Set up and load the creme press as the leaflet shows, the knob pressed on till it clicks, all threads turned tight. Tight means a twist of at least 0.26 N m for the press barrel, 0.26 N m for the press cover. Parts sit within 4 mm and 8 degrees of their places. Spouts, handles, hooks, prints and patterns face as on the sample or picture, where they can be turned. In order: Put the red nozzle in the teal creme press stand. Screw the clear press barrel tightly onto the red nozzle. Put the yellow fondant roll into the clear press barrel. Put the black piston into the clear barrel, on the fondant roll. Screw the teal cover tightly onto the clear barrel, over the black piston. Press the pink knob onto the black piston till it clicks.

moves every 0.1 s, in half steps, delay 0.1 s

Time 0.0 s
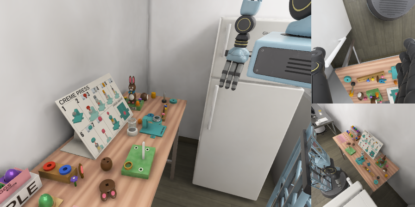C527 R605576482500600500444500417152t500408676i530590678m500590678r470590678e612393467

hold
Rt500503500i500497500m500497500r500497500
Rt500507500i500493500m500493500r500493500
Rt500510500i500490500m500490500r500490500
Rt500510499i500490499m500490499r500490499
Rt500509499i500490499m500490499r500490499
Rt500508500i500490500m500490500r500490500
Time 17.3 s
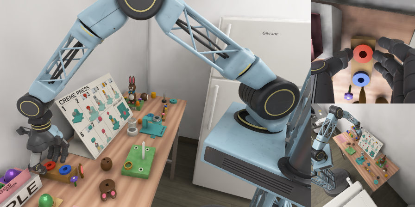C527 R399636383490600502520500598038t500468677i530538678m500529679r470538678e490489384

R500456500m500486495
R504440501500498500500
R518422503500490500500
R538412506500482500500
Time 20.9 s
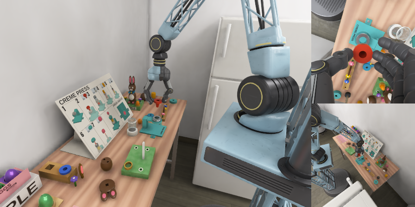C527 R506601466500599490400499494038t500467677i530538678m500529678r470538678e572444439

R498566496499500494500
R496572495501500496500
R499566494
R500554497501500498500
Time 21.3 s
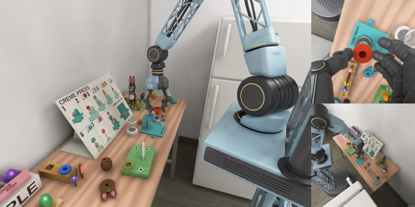C527 R505615465503599490400502493038t500467677i530538678m500529678r470538678e563451448

R500540500
R500532500
R500524500
R501518498
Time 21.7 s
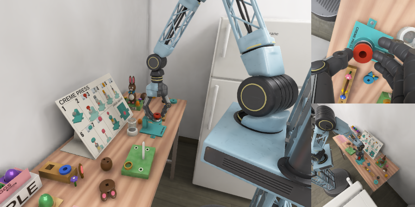C527 R505622465504599490400503494038t500467677i530538678m500529678r470538678e559455452

hold
R502502501
hold
hold
Rt500506499m500499500
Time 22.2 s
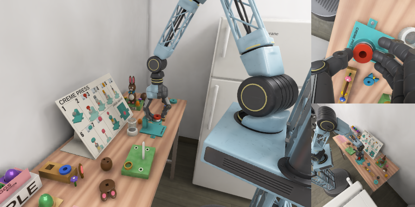C527 R506624465504599490400503494038t500467677i530538678m500529678r470538678e558455453

Rt500502500m500499500
Rt500499500m500499500
Ri500501500m500499499r500501500
R500500500500502500500t500498500i500502500r500502500
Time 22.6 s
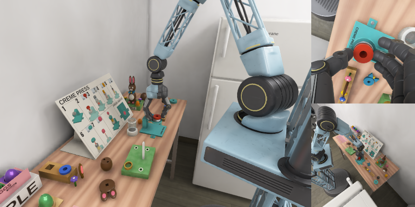C527 R506623465504599490400503494041t500466678i530538678m500531678r470538678e558455452

R500498500m500500499
R498480499500498500500t500497500i500504500m500502500r500504500
R498460499500492500500t500492499i500507500m500509500r500507500
R492432497502476501500t500488498i500510500m500512500r500510500
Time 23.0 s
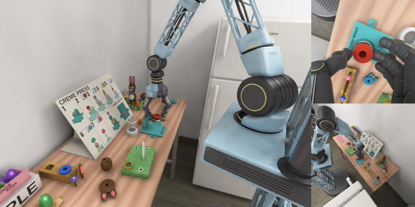C527 R505620465504599490400503492047t500463677i530542678m500533678r470542678e560453450

R482416494503456502500t500488498i500511500m500513500r500511500e546466461
R467418491503438502500t500488499i500511500m500512500r500511500
R453434486503426502500
R433458483503422502500i500504500r500504500
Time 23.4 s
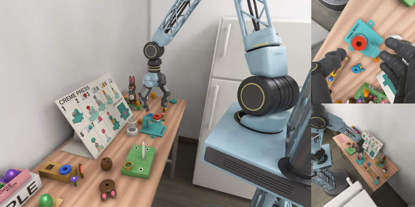C527 R499604463505600494411502454075t500450676i530554678m500548678r470554678e567447443

R419480478504420505500t500498500i500501500r500501500
R409504475504420505500i500498500r500498500
R407522474501420506500
R416542476501422506500i500497500r500497500
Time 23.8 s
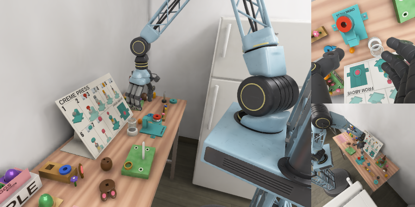C527 R482603459504600499451501413078t500448676i530554678m500549678r470554678e560452449

R434556482500426507500i500497500r500497500
R461556489501442506500i500497500r500496500
R482548494501462506500i500497500
R496528499500482503500
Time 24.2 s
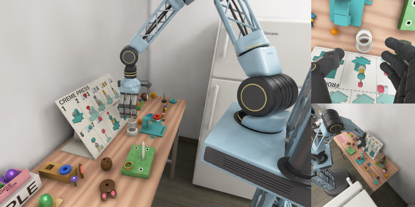C527 R472614456501600500491500400078t500448676i530551678m500549678r470551678e551462458

R500510500
hold
hold
R503522500
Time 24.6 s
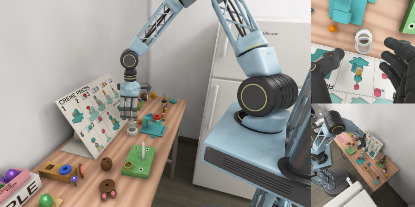C527 R472615456500600500493500400078t500448676i530550678m500549678r470550678e551462459

R504548498e478524516
R501574496e462536522
R501584496e451542519
R501582496e449540515
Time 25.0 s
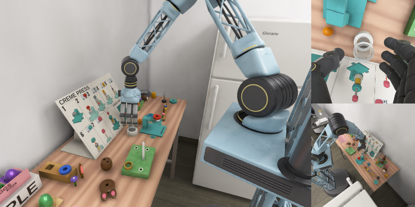C527 R472628455500600500493500400078t500448676i530550678m500549678r470550678e544469463

R502572497e456536513
R501554498e467528508
R502540501
R500528500
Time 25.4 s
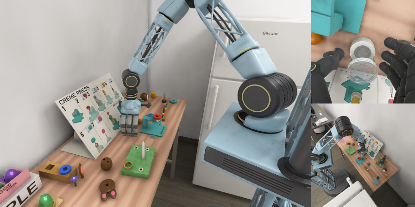C527 R472641455501600500493500400078t500448676i530550678m500549678r470550678e536476465

R500520500
R500510500
R500504500
hold
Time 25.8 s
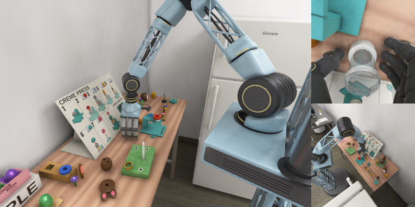C527 R472643455500600500493500400078t500448676i530550678m500549678r470550678e534478465

hold
Rt500515500i500486500m500486500r500486500
Ri500487501r500487501
Ri500488501m500487500r500488501
Ri500488500r500488500
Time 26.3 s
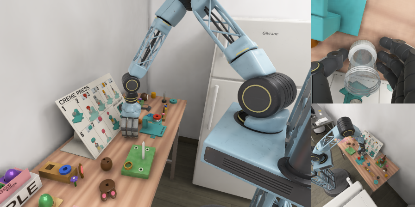C527 R472643455500600500493500400055t500460676i530538679m500538678r470538679e534478465

Rt500506499i500487499m500495500r500487499
Rt500508499i500487499m500492500r500487499
Rt500510498m500489499
Rt500512499m500486499
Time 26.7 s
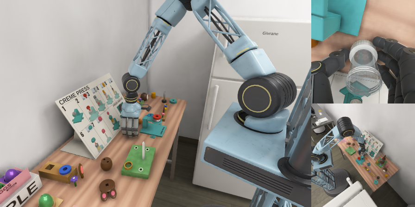C527 R472643455500600500493500400053t500462676i530524678m500538679r470524678e534478465

Rt500513498m500484497r500497500
Rt500513497m500483496r500496499
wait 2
R500480500
R500458500
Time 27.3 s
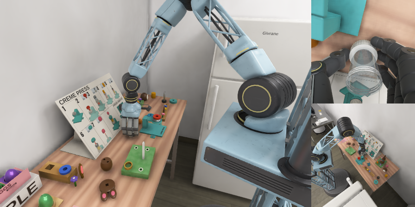C527 R472642455500600500493500400052t500462676i530523678m500537679r470524678e535477465

R503428500
R506408502502498501500
R516398505499488502500
R532402511499478502500
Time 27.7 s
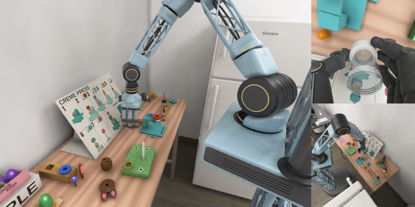C527 R474625455499600501496501400052t500462676i530523678m500537679r470524678e547466461

R554414517498466499500
R569428521498460499500e588448475
R584444524498456499500e576442454
R592458527498456499500e566444444
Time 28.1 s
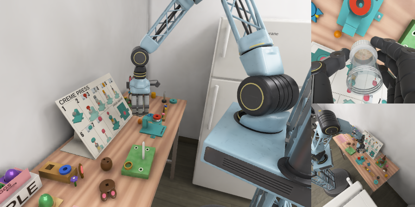C527 R487610459499600500523500403052t500462676i530523678m500537679r470524678e565455455

R592472527500456497500e567460462
R584484527498458499500e565478486
R563502519498464499500e546494504
R536514512500474500500e521504513
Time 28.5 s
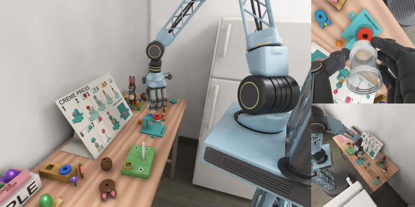C527 R504606464499600499550500413052t500462676i530523678m500537679r470524678e577449450

R512516504
R503506502501496498500
hold
hold
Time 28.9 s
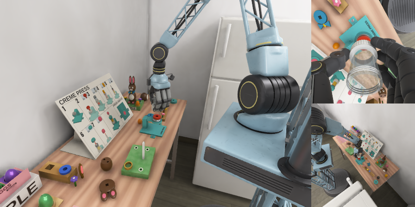C527 R506608465500600500555500417052t500462676i530523678m500537679r470524678e578450452

R500520500498502499500
R501542498
R501552498500500497500
R501546498
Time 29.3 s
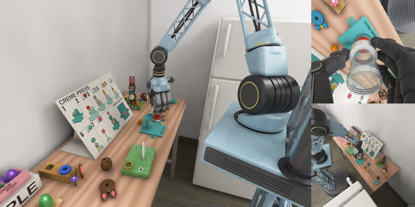C527 R506615465501600499555498416052t500462676i530523678m500537679r470524678e573453456

R501536498
R500526500
R500518500
R500516500
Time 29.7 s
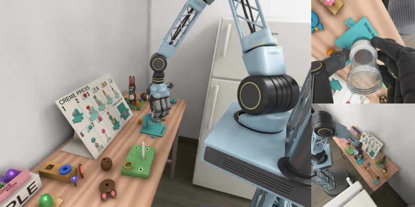C527 R506621464502600499555498417052t500462676i530523678m500537679r470524678e569456459

R500514500
R500514500
R500508500
hold
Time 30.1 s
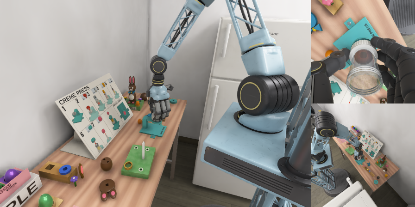C527 R506623464501600499555499417052t500462676i530523678m500537679r470523678e567457460

hold
R500504500500526500500
R500504500500554500500
R502504501500584500500
R503504500500602500500t500501500m500495499r500499500
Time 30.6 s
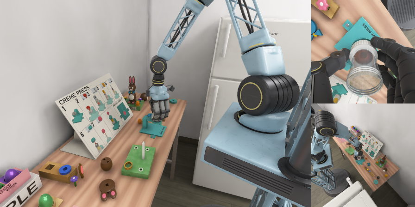C527 R506623465501600499533499406051t500463676i530523678m500537679r470523678e565456457

R503504500500614500500t500502500m500493498r500498500
R503504500500616500500i500499500m500490497r500497500
R504504501500616500500t500505499m500488497r500496499
R504502501500616500500t500507499m500486497r500496499
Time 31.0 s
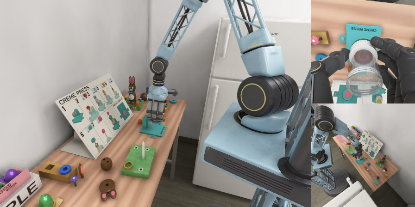C527 R506624464500600498456498410053t500461676i530523678m500537678r470523678e558453449

R504502501500618500500t500509498m500484496r500495498
R504502498498618499500
R504502498498616499500
R504502498500616500500t500502500m500495500r500499500
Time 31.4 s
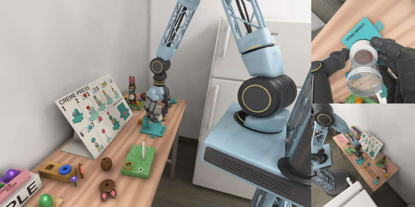C527 R506624464498600499404498471052t500462676i530523678m500537678r470523678e552451440

R504502498500616500500t500503500m500493500
R504502498500618500500t500504500m500490500
R502502497498618499500t500506500m500486499r500497500
R502502497498616499500m500484497r500496499
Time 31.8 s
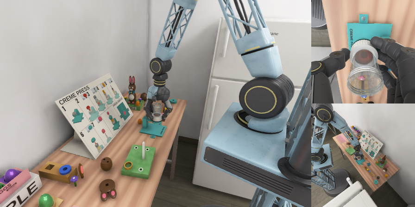C527 R506624464498600500413498550053t500462676i530523678m500538679r470524679e545450432

R502502497500616500500t500507499i500499499m500482496r500494498
R502502497500616500500
R502502497500616500500
R501502496498616499500
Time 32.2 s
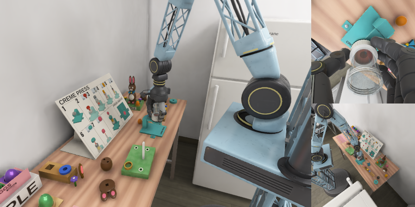C527 R506624464498600501477498597052t500462677i530523678m500537679r470523678e539451424

R500502497498618499500t500502499i500500501m500495498r500499500
R500502497500618500500t500503498m500493497
R500502497500616500500t500505497m500491497
R500500497500616500500t500507497m500488496
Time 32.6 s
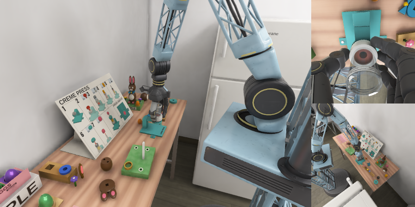C527 R506624464500600502556499583053t500461676i530523679m500538678r470523678e531453415

R500500500500614500500t500508498m500485497r500498499
R498500499500612500500t500510498i500500499m500484497r500497499
R498498499500610500500
R500498500500610500500
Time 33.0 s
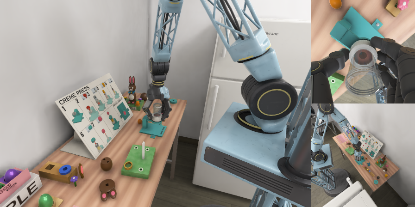C527 R506624464501600501598499518052t500462675i530523678m500537678r470523678e522457406

R500498500500610500500t500502501m500497500r500500501
R499498502500612500500t500504501m500495500
R499498502500608500500t500506501m500493500
R502500501500606500500t500509501i500500501m500490500r500499499
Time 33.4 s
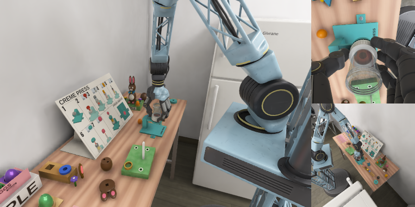C527 R506624464502600500582499443054t500461676i530523678m500538679r470523679e514462397

R502500501500596500500t500510500i500499501m500487499r500498498
R502500501500580500500t500511498m500484497r500497497
R502502501500554500500
R502502501500526500500
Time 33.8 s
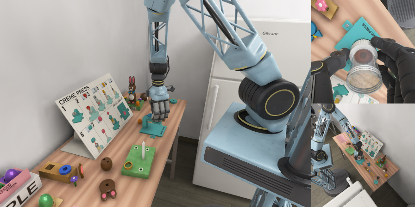C527 R506624464501600499532499405052t500462678i530523679m500537680r470523678e509467391

Rt500501498i500499499m500496498r500499501
Rt500502496i500499498m500495497r500499502
Rt500503495r500498502
Rt500502498i500500499m500497499r500499500
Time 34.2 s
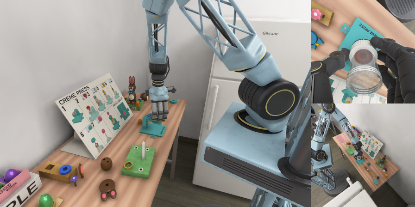C527 R506624464501600499526498404054t500461676i530523678m500538678r470523679e508467390

Rt500501502i500500501m500500501r500500498
Rt500500503i500501502r500501499
Rt500500502i500501501m500500501r500502499
R500500500500502500500t500499501i500501500m500501500
Ri500502500m500501500r500502499
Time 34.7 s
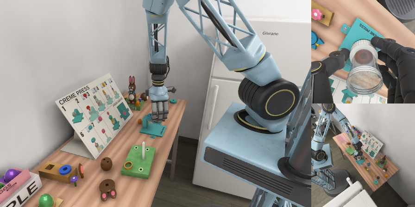C527 R506624464501600499526498403056t500460677i530524679m500540679r470525678e508467390

R500500500500488500500t500495500i500506500m500505500r500506500
R500500500500462500500t500493499i500511499m500506499r500514500
R500500500500434500500t500491499i500516499m500508499r500517500
R498500499500412500500t500492499i500517499m500507499r500515500
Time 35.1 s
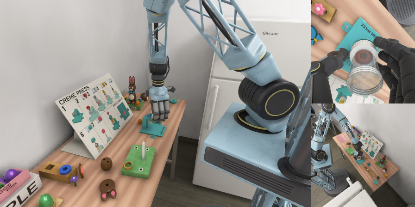C527 R506624464501600499548498412068t500454676i530534678m500545678r470537678e510465393

R498498499500400500500t500496499i500512500m500504499
R500500497500396500500t500499500i500506500m500501500
R500500497500396500500t500502500m500498500
R500500497500394500500m500497500
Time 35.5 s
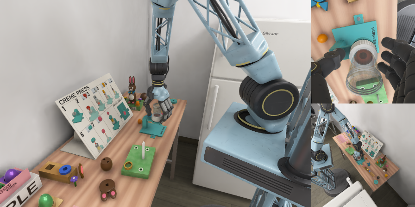C527 R506624464502600500594499467075t500451676i530545678m500549678r470545678e518459401

R501498498500392500500m500497500
R501498498500390500500
R500500500500390500500
R501500498500392500500m500499500
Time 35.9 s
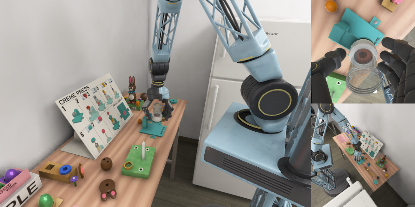C527 R506624464501600502590498543071t500452676i530545678m500546678r470545678e526455410

R501500498498392499500
R501498498497392500500
R503500500497390500500
R502498501499390502500
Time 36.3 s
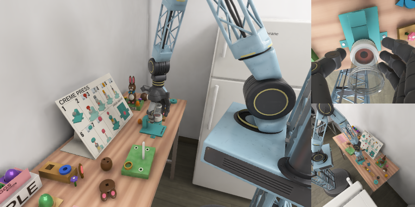C527 R506624464500600501533499594071t500452676i530545678m500546678r470545678e534452419

R503500500500392500500
R503500500500392500500
R502500501500392500500
R502498501498392499500
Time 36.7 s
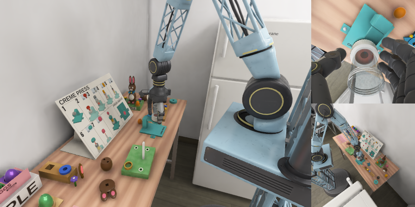C527 R506624464499600501457499590071t500452676i530545678m500546678r470545678e540451427

R502500501498392499500
R500500500500390500500
R500500503500390500500
R502498501500392500500
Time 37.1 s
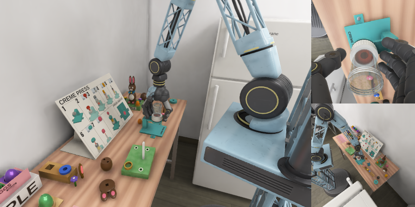C527 R506624464499600501406499533071t500452676i530545678m500546678r470545678e547451434

R500500500498392499500
R500500500498392499500
R499500502500392500500
R499500502500392500500
